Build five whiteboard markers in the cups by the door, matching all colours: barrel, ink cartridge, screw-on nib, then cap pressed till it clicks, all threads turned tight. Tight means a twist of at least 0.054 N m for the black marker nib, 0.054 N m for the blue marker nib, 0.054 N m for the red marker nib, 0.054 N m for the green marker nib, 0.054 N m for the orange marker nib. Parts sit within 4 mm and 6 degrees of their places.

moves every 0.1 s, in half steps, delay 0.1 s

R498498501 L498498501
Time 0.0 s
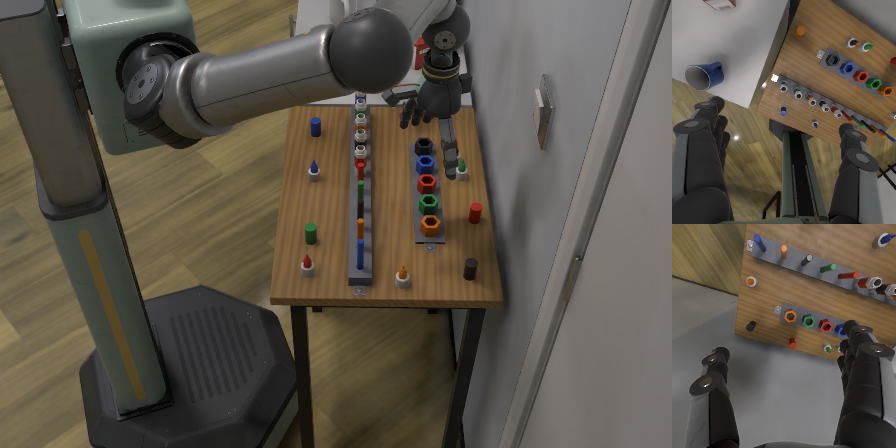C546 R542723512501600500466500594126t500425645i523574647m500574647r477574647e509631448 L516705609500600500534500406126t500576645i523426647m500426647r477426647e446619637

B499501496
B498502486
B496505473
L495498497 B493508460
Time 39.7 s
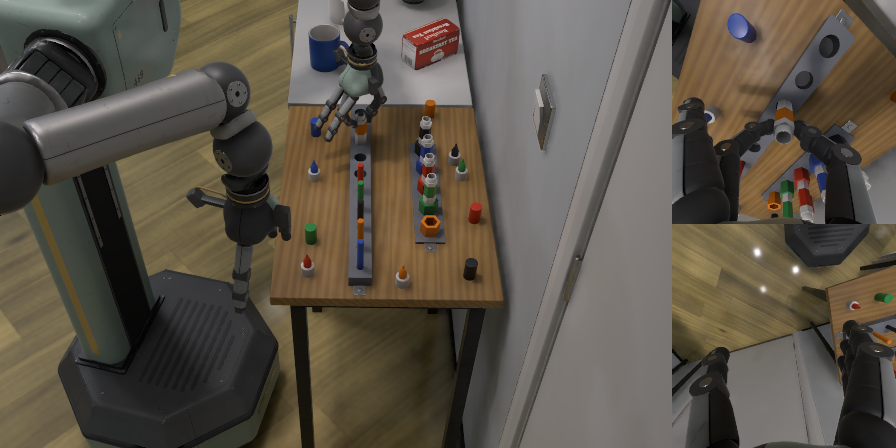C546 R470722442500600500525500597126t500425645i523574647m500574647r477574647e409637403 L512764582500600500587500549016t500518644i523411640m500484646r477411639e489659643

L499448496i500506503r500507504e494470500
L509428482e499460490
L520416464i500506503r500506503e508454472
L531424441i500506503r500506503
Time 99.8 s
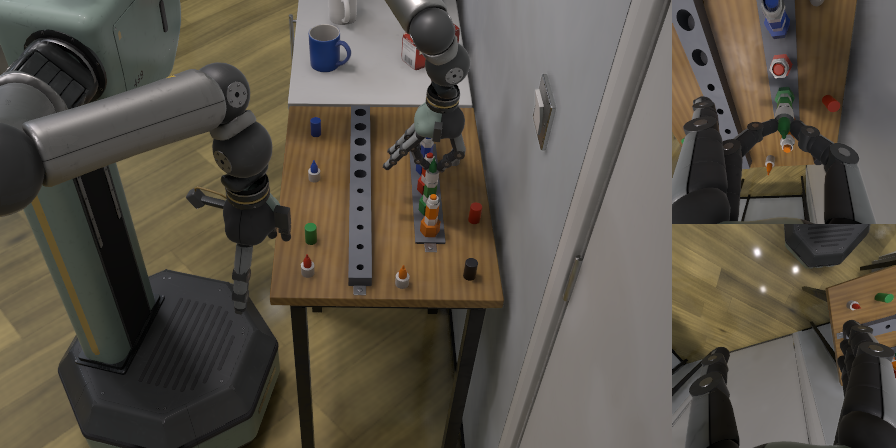C546 R470722441500600500525500597126t500425645i523574647m500574647r477574647e408637403 L546754533499600501592502461010t500515644i523415643m500487646r477413641e502651586

L498498501498614501500e501506496
L499498503498614501500e499498496
L499500503500614500500e499500496
L498500501500612500500e501504496
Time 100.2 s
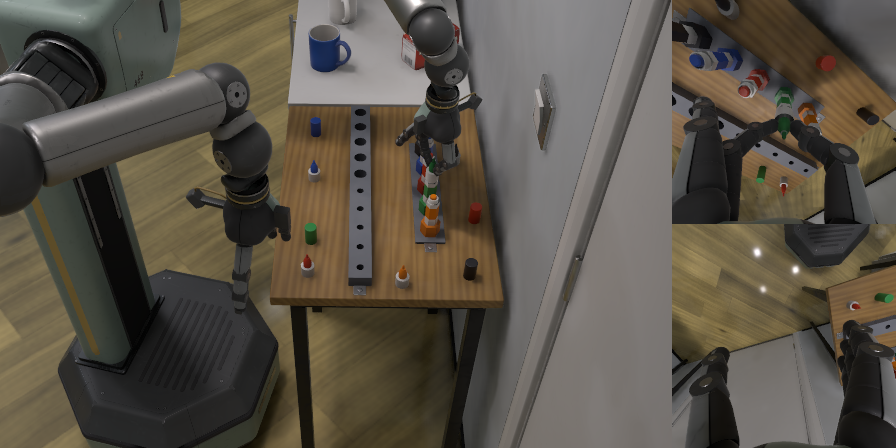C546 R470722441500600500525500597126t500425645i523574647m500574647r477574647e408637403 L546754533499600502540502408011t500515644i523415643m500487646r477413641e502651586

L496498501498612501500e501502502
L497498503498614501500e501500502
L499500503500612500500
L499500503500614500500
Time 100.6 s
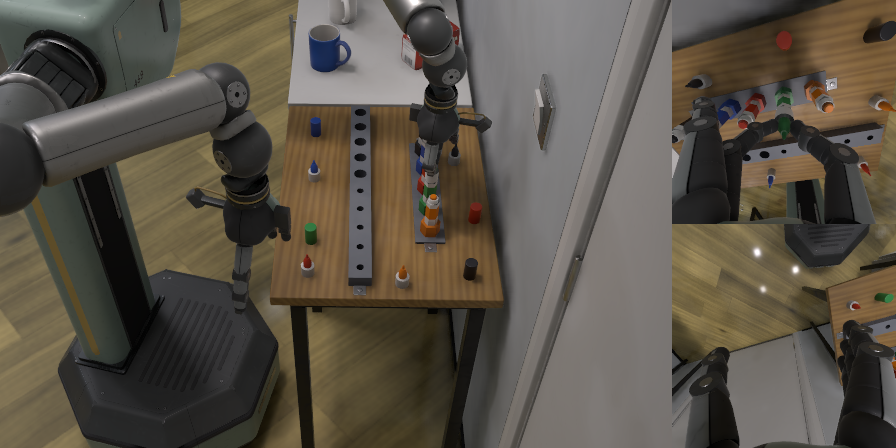C546 R470722442500600500525500597126t500425645i523574647m500574647r477574647e408637403 L546754533501600501449502414010t500515644i523415643m500487646r477413641e502650586

L497498503498606501500
L499498503498566501500
hold
hold
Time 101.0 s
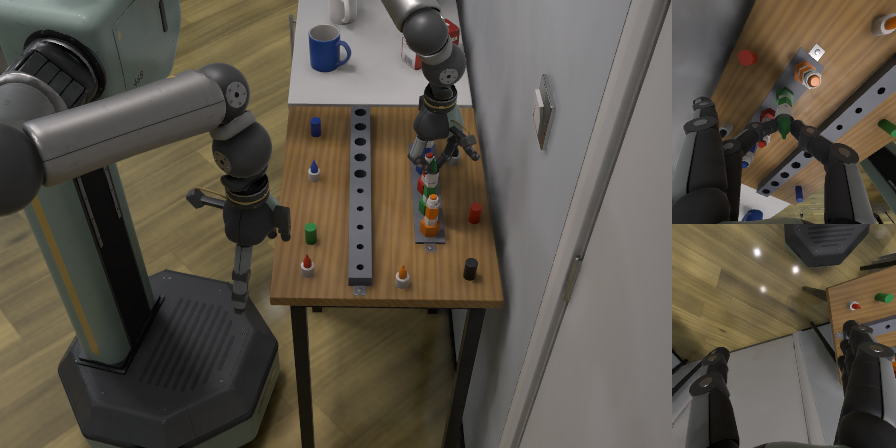C546 R470722441500600500525500597126t500425645i523574647m500574647r477574647e408637403 L546754533501600501413501450010t500515644i523415643m500487646r477413641e501646584

Lt500492497m500513494
L497498503500500500500t500495499i500497498m500508497
L497498503500502500500t500498499i500499499m500503499
L499500503500504500500t500500499i500499500m500499500
L499500503500504500500t500500499
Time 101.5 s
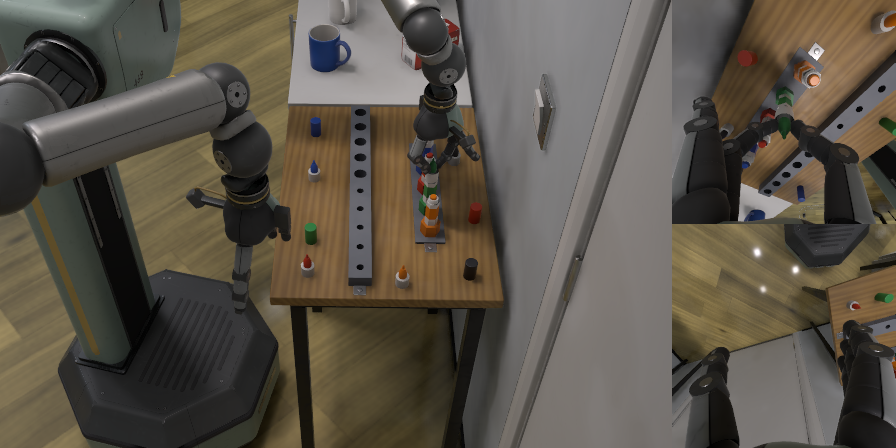C546 R470722441500600500525500597126t500425645i523574647m500574647r477574647e408637403 L546754533501600501413501451012t500516645i523417644m500486646r477413641e501646584

L498500501500504500500t500501500i500498499
L498498501500504500500t500501500m500499500
L499498503500496500500t500504500i500497498m500497500r500498499
L499498503499454498500t500504500i500498499m500496500
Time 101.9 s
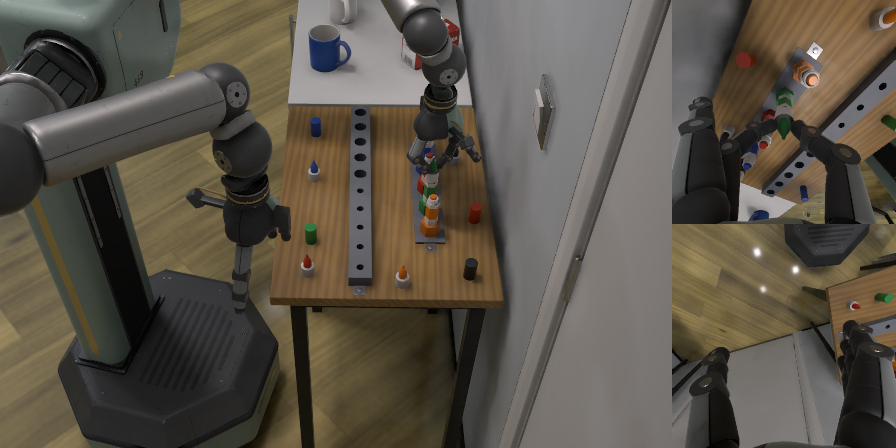C546 R470722441501600500525500597126t500425645i523574647m500574647r477574647e408637403 L546754533501600501412501453015t500517644i523415643m500485646r477413641e501646584

L497500503499408498500i500496498m500497500r500497498
L499498503500388500500i500494496r500494496
L499498504500384500500i500489492m500499500r500492494
L499498503500382500500i500491493
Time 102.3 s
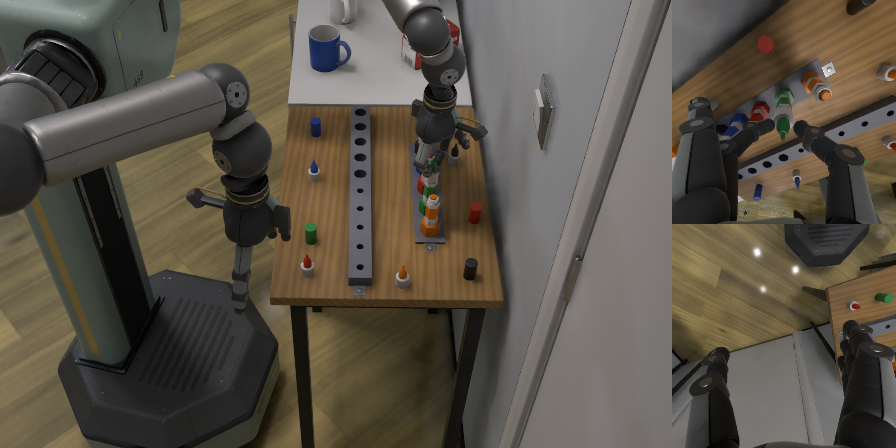C546 R470722441500600500525500597126t500425645i523574647m500574647r477574647e408637403 L546754533501600501460501409021t500521644i523412641m500481646r477409639e502652587

L499498503500382500500t500501501i500493495m500499501r500495496
L499498503500384500500i500490492r500496497
L497500503499384498500i500490492r500496497
L497500503499384498500i500493494e503514497
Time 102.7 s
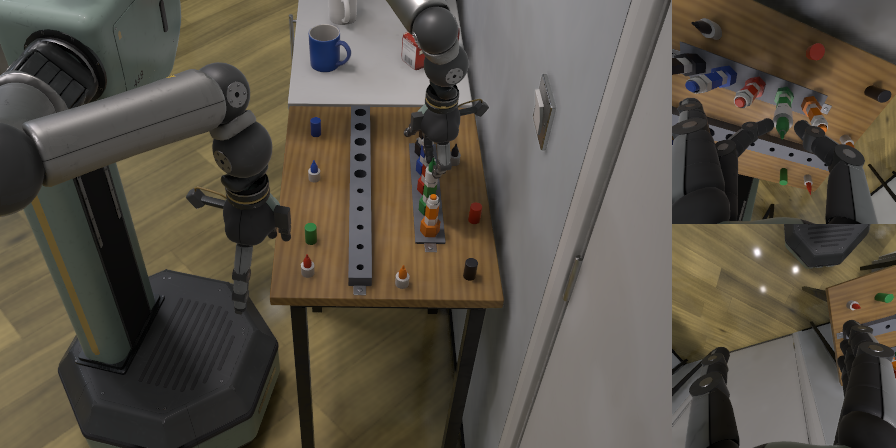C546 R470722441501600500525500597126t500425645i523574647m500574647r477574647e408637403 L546754533499600501545501411024t500522645i523403634m500480647r477405635e504658589

L499498503500384500500i500496497r500496496e500504494
L498496501500384500500r500496496e500502494
L497498503500384500500
L499498503500382500500i500499499r500493494e502510499
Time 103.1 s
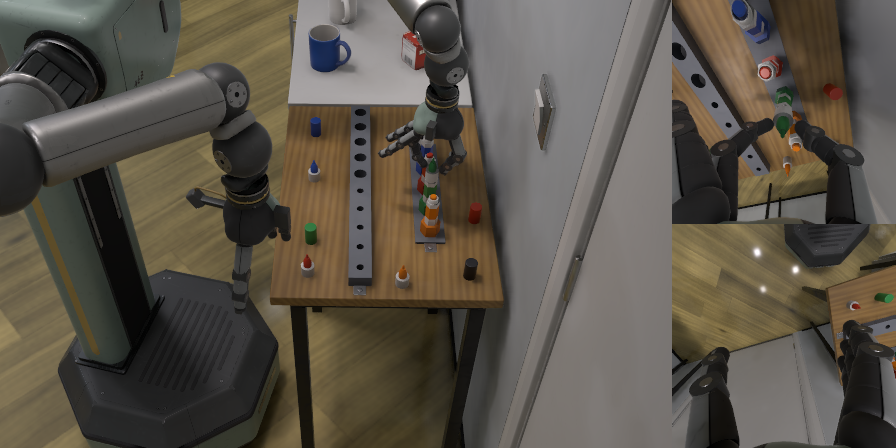C546 R470722441501600500525500597126t500425645i523574647m500574647r477574647e408637403 L546754533499600500594501467024t500522645i523398630m500480647r477402634e504658589

L499500503500382500500e500500494
L499500503502382499500r500496496
L497498503500384500500r500498498e500502500
L497498503500384500500e500500500
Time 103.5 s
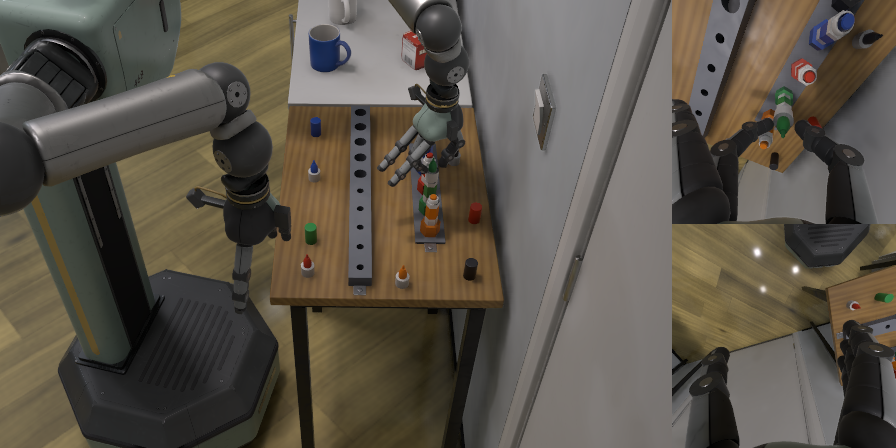C546 R470722441500600500525500597126t500425645i523574647m500574647r477574647e408637403 L546754533499600500579501562024t500522645i523399631m500480647r477398629e504660590

L499496503501384497500e499498498
L497500503502384499500e499500498
L497500503500384500500e501504496
L499498503500382500500e499500498
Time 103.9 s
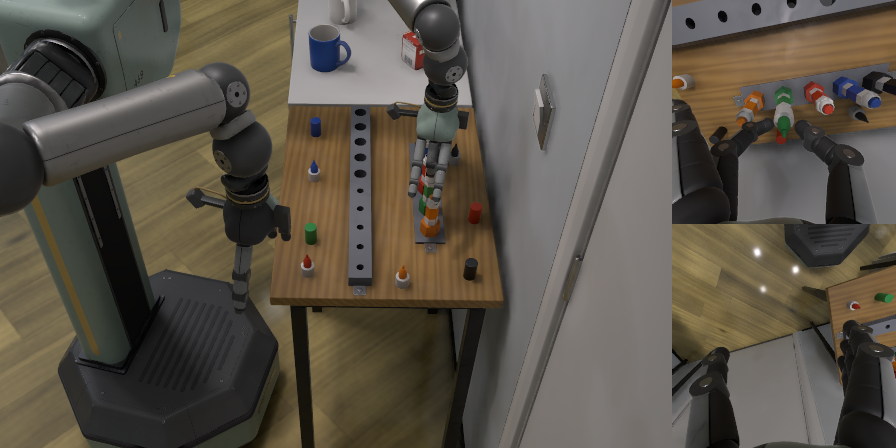C546 R470722441501600500525500597126t500425645i523574647m500574647r477574647e408637403 L546754533500600500504500600024t500522645i523399631m500480647r477397629e504659591

L499498503500382500500e499500498
L497498503500382500500e501504496
L497498503500384500500e501506497
L499498503499384498500e501506497
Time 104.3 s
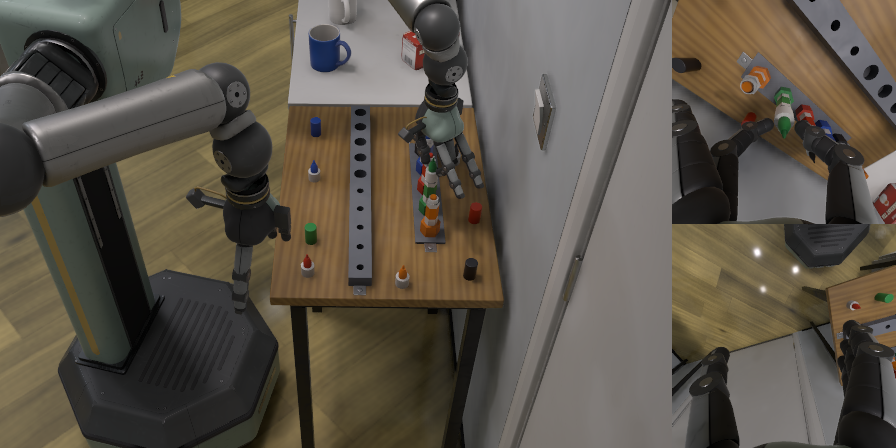C546 R470722441501600500525500597126t500425645i523574647m500574647r477574647e408637403 L546754534500600500425500566024t500522645i523399631m500480647r477397629e504659591

L499500503499390498500
L497500503500432500500
L497498503500476500500
L498498501500496500500
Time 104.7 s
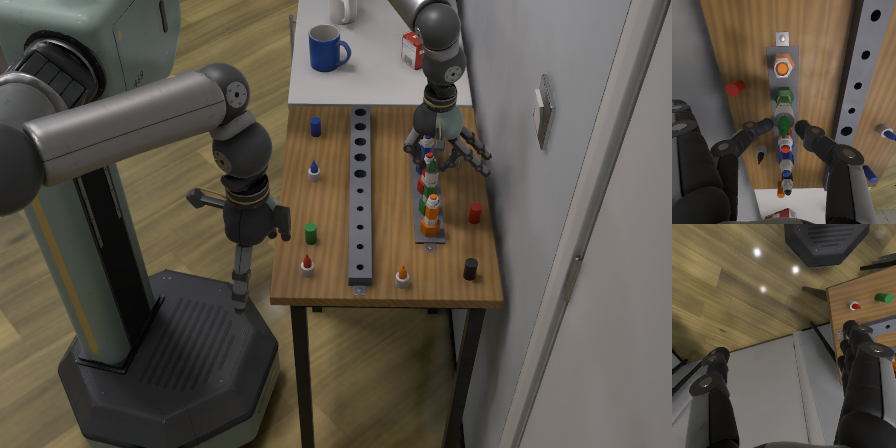C546 R470722441500600500525500597126t500425645i523574647m500574647r477574647e408637403 L546754534500600500401500510024t500522645i523399631m500480647r477397629e505662592

hold
hold
L498498501500502500500t500497500m500503500e499492490
L498498501500504500500t500494500m500506500e498488488
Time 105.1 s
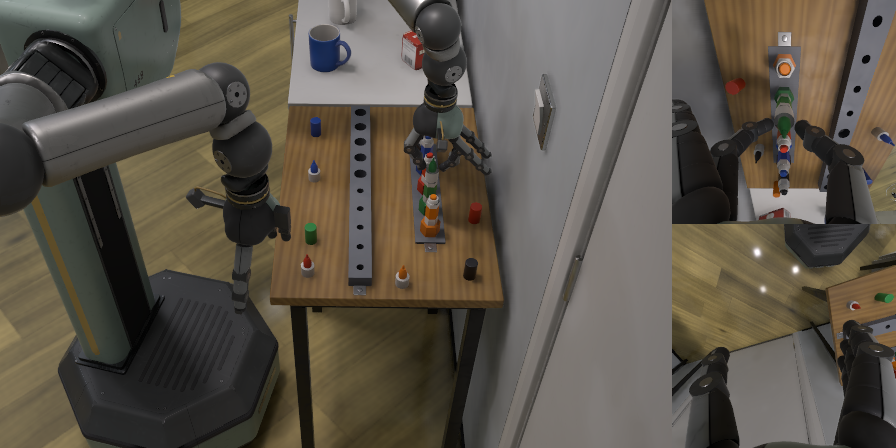C546 R470722441501600500525500597126t500425645i523574647m500574647r477574647e408637403 L546754534500600500400500509024t500522645i523399631m500480647r477397629e505661591

L498498501500504500500e498490492
L497498503500512500500t500494500m500506500e498488492
L497498503500550500500t500497499i500499499m500504498r500501501
L499498503500592500500t500494498i500501500m500510496r500504503
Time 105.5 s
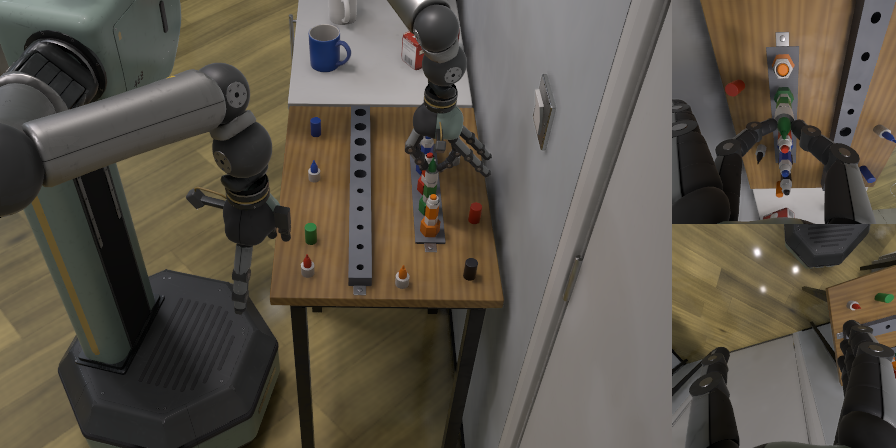C546 R470722441500600500525500597126t500425645i523574647m500574647r477574647e408637403 L546754533500600500402500518014t500517645i523399631m500485647r477397629e504658590

L498500501498612501500t500490495i500504503m500517492r500506505
L498498501498614501500t500489495i500506505m500518492r500506505
L497498503500614500500t500488495i500506504m500519492r500506505
L497498505500614500500t500489496i500504503r500506505e493474479
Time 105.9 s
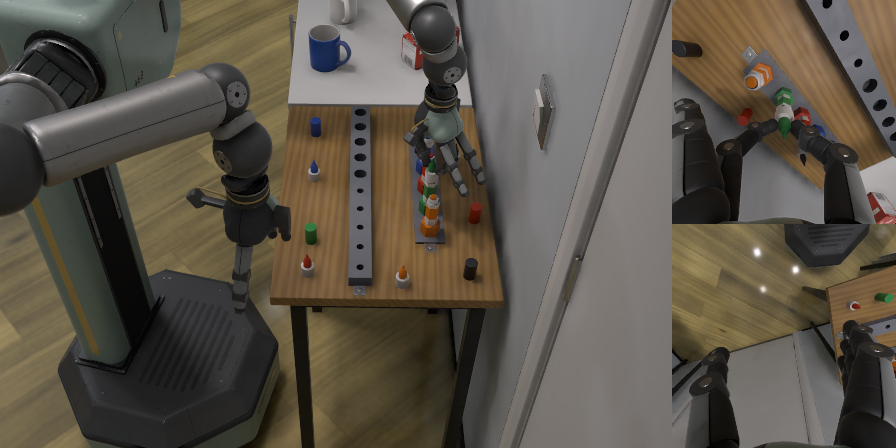C546 R470722441500600500525500597126t500425645i523574647m500574647r477574647e408637403 L546754533500600500447500585011t500515644i523406636m500486647r477403633e503653589

L499498504500616500500i500503502r500507505
L499498503500614500500i500501501r500507504
L497498503500614500500r500507504e496488487
L499498503500614500500r500507504e499500490
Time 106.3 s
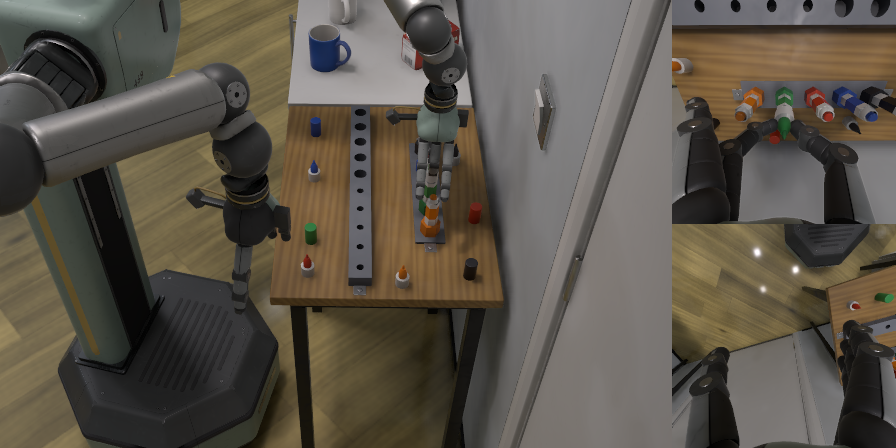C546 R470722441501600500525500597126t500425645i523574647m500574647r477574647e408637403 L546754533500600500530500595011t500515645i523411640m500486647r477411639e501648586

L499498503500616500500r500507504e501506491
L499498503500616500500r500507504e502506493
L499498503500614500500e502506493
L499500503500616500500r500504502e500504494
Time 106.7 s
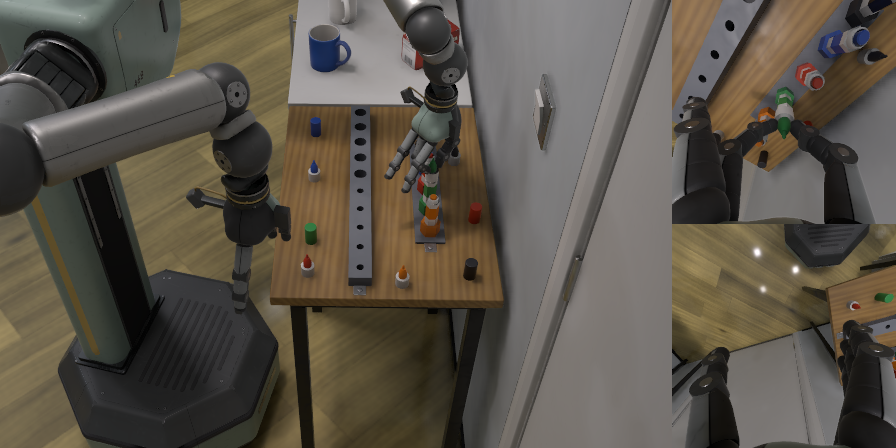C546 R470722441501600500525500597126t500425645i523574647m500574647r477574647e408637403 L546754533499600500592501539011t500515645i523411640m500486647r477418643e502648586

L499500503500616500500e501508496
L499498503500614500500e501504496
L499498503500616500500e500502494
L498498501500616500500e499502498
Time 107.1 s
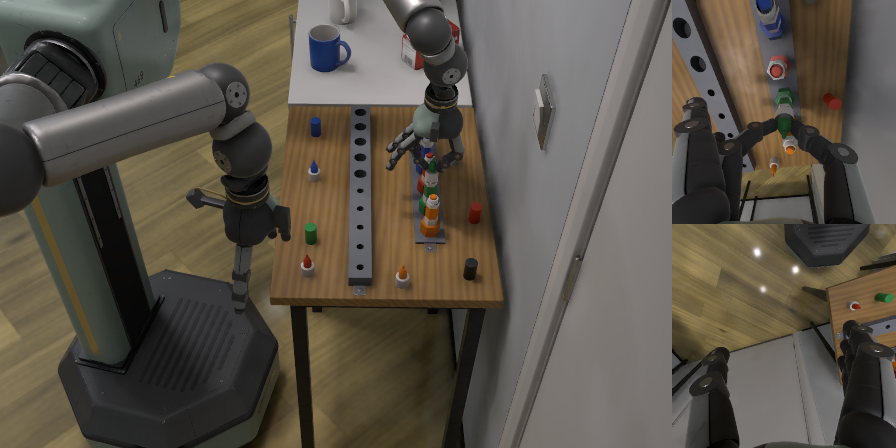C546 R470722441501600500525500597126t500425645i523574647m500574647r477574647e408637403 L546754533499600501589501455011t500515645i523411640m500486647r477421645e502649585

L498498501498616501500e500504500
L499498503498616501500e499500498
L499498503497616499500e501502497
L496498501499614498500e502506499
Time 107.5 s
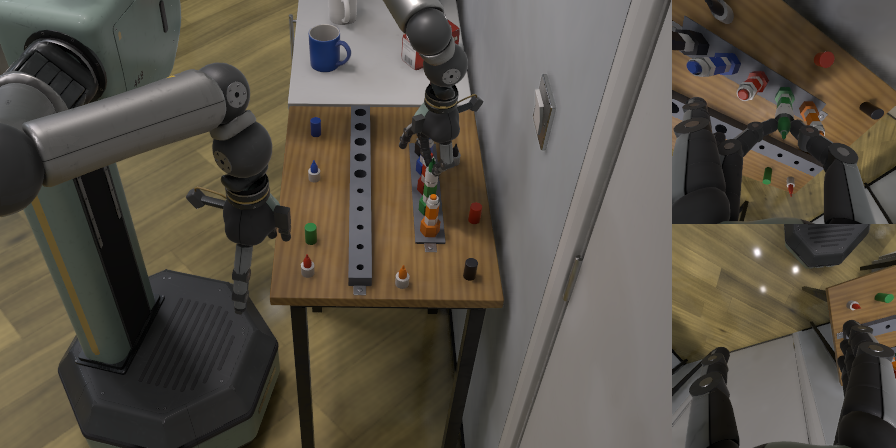C546 R470722441500600500525500597126t500425645i523574647m500574647r477574647e408637403 L546754533500600501523501403011t500515645i523411640m500486647r477421645e501648586

L497498503500616500500e501506497
L499498503498614501500
L498498501498616501500e496488489
L496498501500608500500
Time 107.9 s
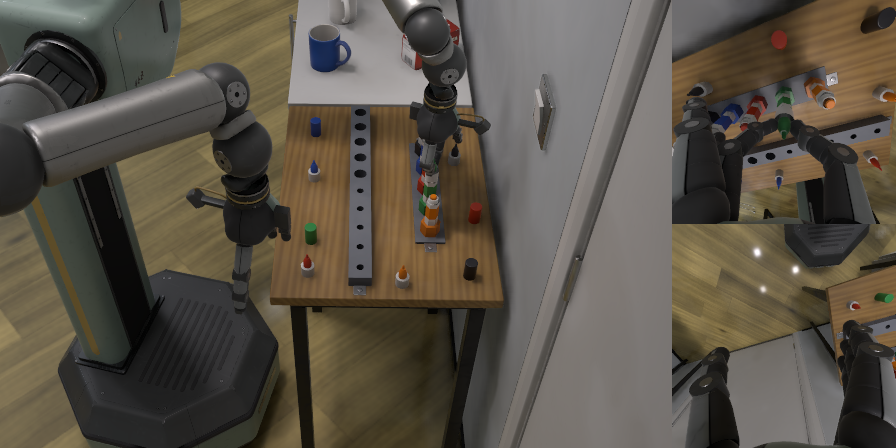C546 R470722441500600500525500597126t500425645i523574647m500574647r477574647e408637403 L546754533501600500441501419011t500515645i523411640m500486647r477421645e501647585

L499498503500566500500
L499498503498522501500
hold
hold
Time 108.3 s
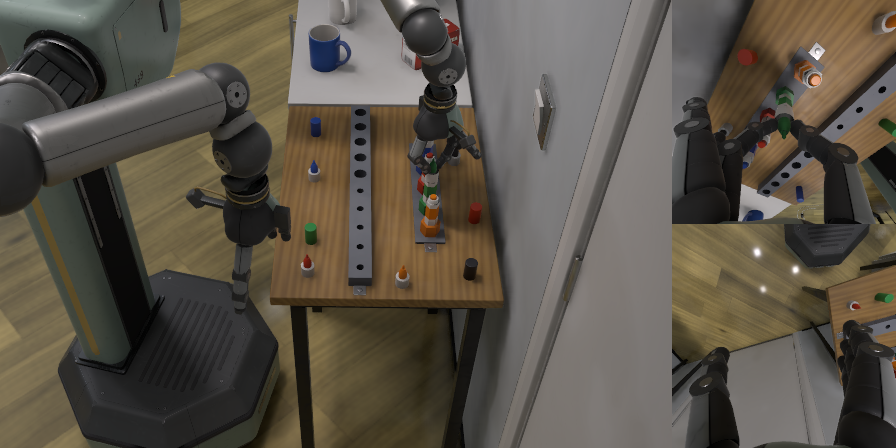C546 R470722441500600500525500597126t500425645i523574647m500574647r477574647e408637403 L546754533501600500414501450011t500515645i523411640m500486647r477421645e500645584

L497498503500502500500t500492497m500514494r500501500
Lt500497499m500505498
L498498501501504502500t500501500m500499500r500499500
Lr500499500
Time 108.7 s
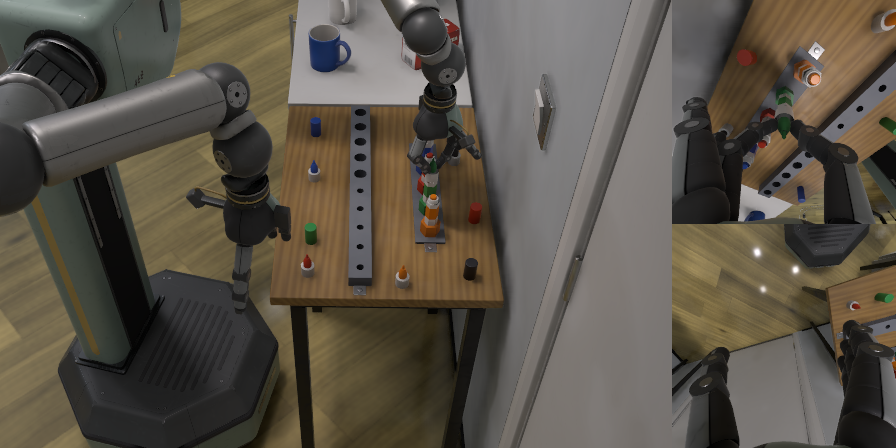C546 R470722441500600500525500597126t500425645i523574647m500574647r477574647e408637403 L546754533501600500413501451012t500515645i523411640m500486647r477422645e500645584

L499498503500504500500t500501500m500499500
L497500505499496498500t500501500m500499500
L499498503499454498500t500504500m500497500
L498498501500408500500t500505500i500496497m500495500r500492496e513538515
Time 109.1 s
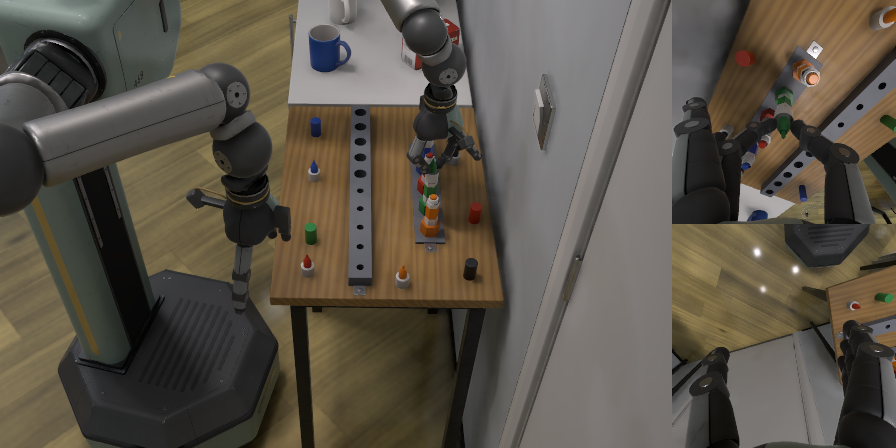C546 R470722441500600500525500597126t500425645i523574647m500574647r477574647e408637403 L546754533501600500413501451015t500517645i523411640m500484647r477421645e500645584

L499500503500388500500i500493495m500496500r500487492
L499500504500384500500i500490492r500486492
L499498503500384500500i500491492r500487491
L496498501500382500500i500495496r500488491
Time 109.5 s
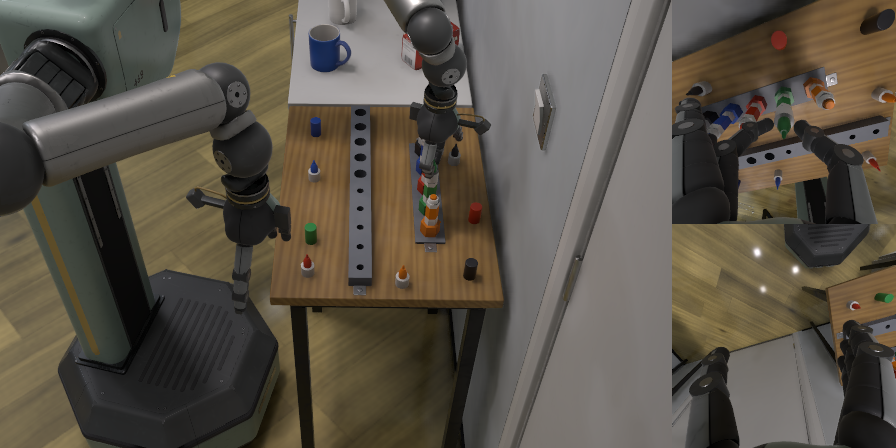C546 R470722441500600500525500597126t500425645i523574647m500574647r477574647e408637403 L546754533500600500482500402024t500521645i523404635m500480647r477408638e503654588

L498498501500384500500r500494495
L499498503500386500500e504524501
L499500503501384497500i500496496r500496496
L498500501501382497500i500497497e501508496
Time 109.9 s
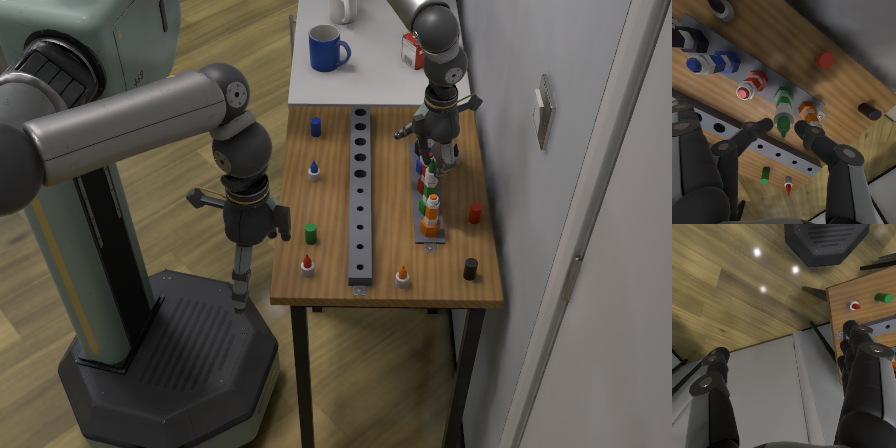C546 R470722441500600500525500597126t500425645i523574647m500574647r477574647e408637403 L546754533500600500564500423024t500522645i523400632m500480647r477402633e504659590

L499498503500384500500i500497497e500502494
L498496501500384500500e499498492
L497498503500386500500e501504496
L497498503500384500500e501504496
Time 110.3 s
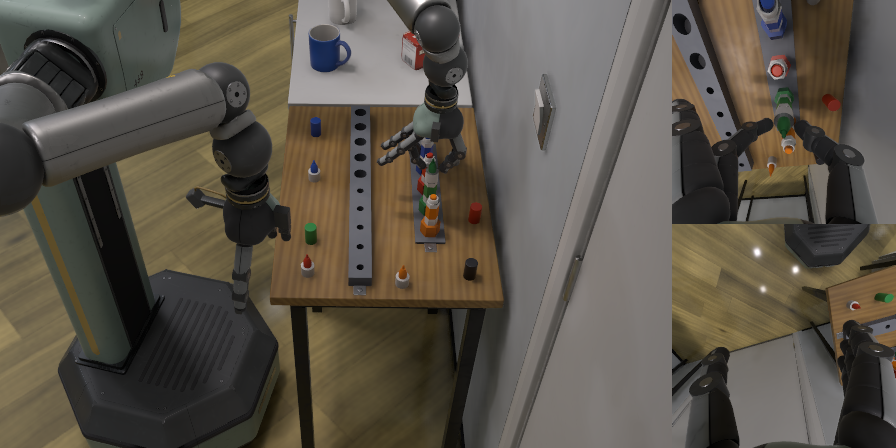C546 R470722441501600500525500597126t500425645i523574647m500574647r477574647e408637403 L546754533500600500600500500024t500522645i523401632m500480647r477402633e504659590

L499500503500384500500e501506496
L498498501499384498500i500496496e501504496
L498498501500384500500e500502494
L499498503500384500500r500496496e501504496
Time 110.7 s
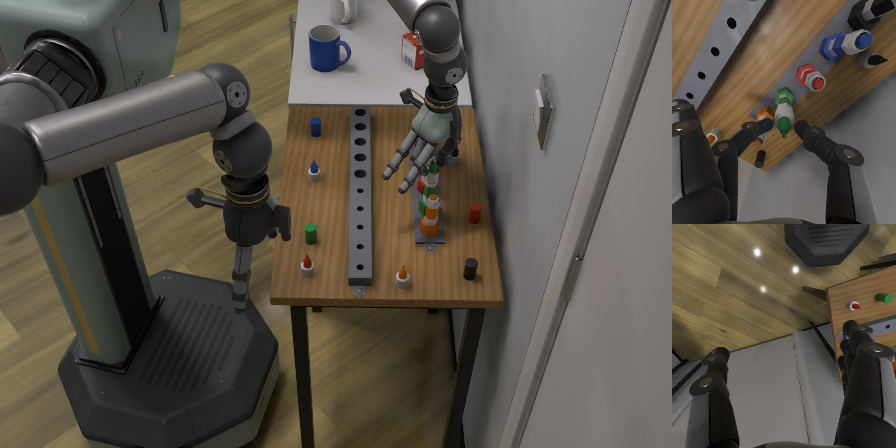C546 R470722441500600500525500597126t500425645i523574647m500574647r477574647e408637403 L546754533500600500565500576024t500522645i523400632m500480647r477402633e504659590

L499498503500382500500e500502500
L497500503500384500500e501504496
L497500503500384500500e501504496
L499498503499384498500e500498494
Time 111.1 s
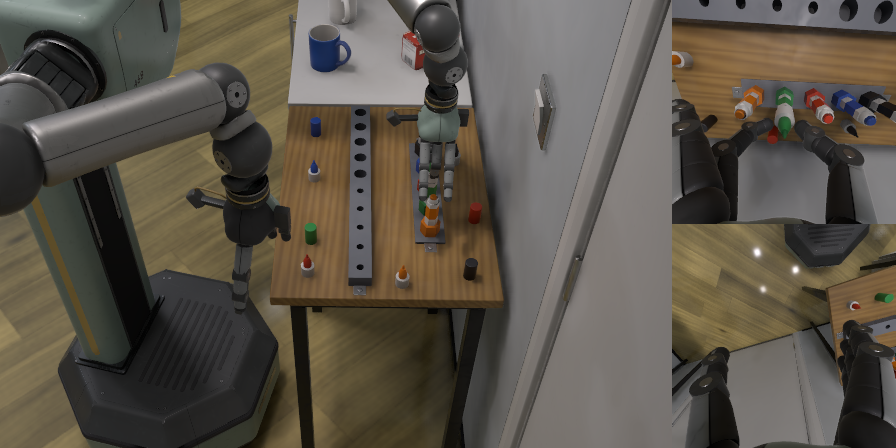C546 R470722441500600500525500597126t500425645i523574647m500574647r477574647e408637403 L546754533499600500482500598024t500522645i523400632m500480647r477403634e504660591

L499498503499384498500r500496496e501502496
L497498503500382500500e501504496
L497498503500384500500
L499498503500392500500
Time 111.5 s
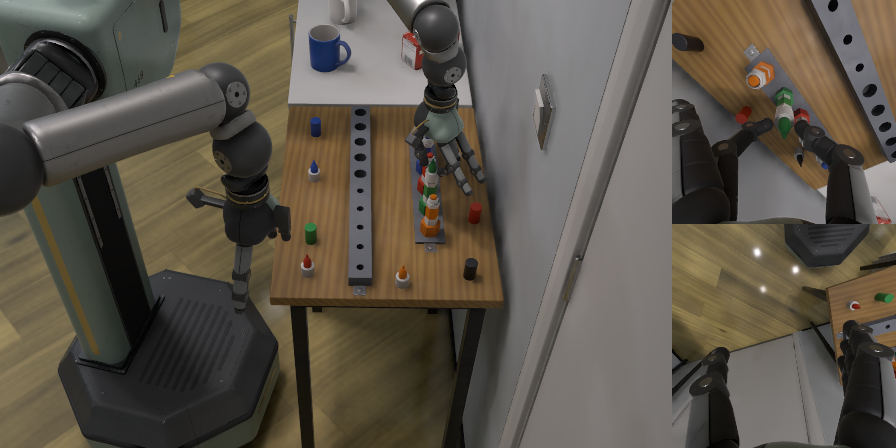C546 R470722441501600500525500597126t500425645i523574647m500574647r477574647e408637403 L546754533500600500413500550024t500522645i523400632m500480647r477403634e504660591

L499500503500432500500e502514499
L499498503500476500500r500496497
hold
hold
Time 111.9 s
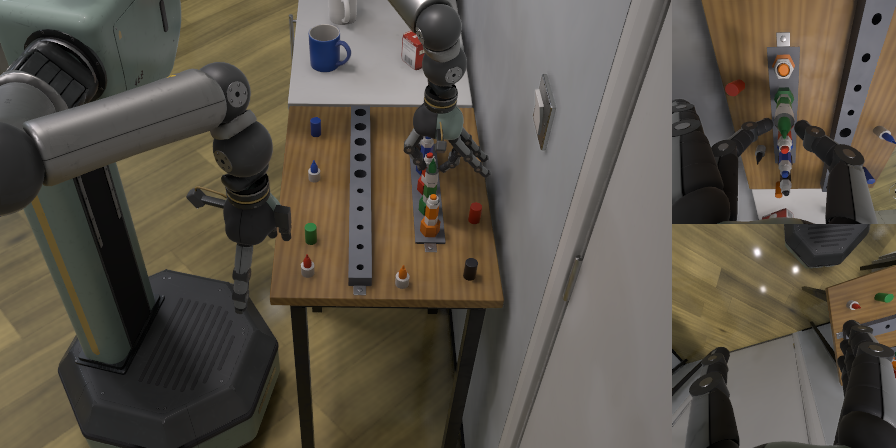C546 R470722441500600500525500597126t500425645i523574647m500574647r477574647e408637403 L546754533500600500401500510024t500522645i523400632m500480647r477402634e505662591

L497500503500502500500t500498500i500497497m500503499r500496496
L499500503500504500500t500495500m500506499e498492494
L499498503500504500500r500497497e498486492
L498496501500512500500t500495500m500505500e498488492
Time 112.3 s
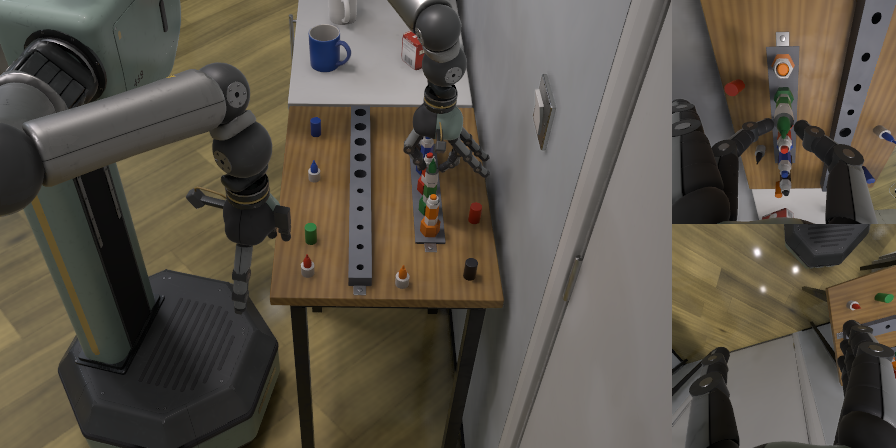C546 R470722441500600500525500597126t500425645i523574647m500574647r477574647e408637403 L546755533500600500401500512019t500519645i523401632m500483646r477401633e504660591

L496498501500550500500t500495500m500504500
L497500503500592500500t500496499i500497497m500505499r500497497e496480489
L499498503498612501500t500493497i500499500m500512495r500500499
L499498503498616501500t500490495i500503502m500518492r500503503
